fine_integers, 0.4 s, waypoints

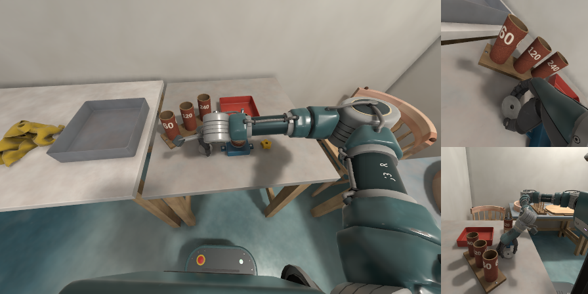R 486 74 17, -1 0 -100, 92 39 -1, 51, tips 15 13 124, 24 79 126, 6 80 125, -10 42 56, -22 41 51. Base. Camera 128 0 486, 61 2 -79, 3 -100 0
48560,7379,1687,-17327,-26105,55,5107,1494,1311,12440,2376,7862,12571,638,7975,12533,-1035,4222,5625,-2192,4135,5126,0,0,0

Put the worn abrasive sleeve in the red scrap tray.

48634,7342,9115,-19520,-23922,-1703,6665,1493,538,12441,2376,8800,12575,638,8781,12538,-981,3997,6224,-2092,3935,5626,-3,1,1
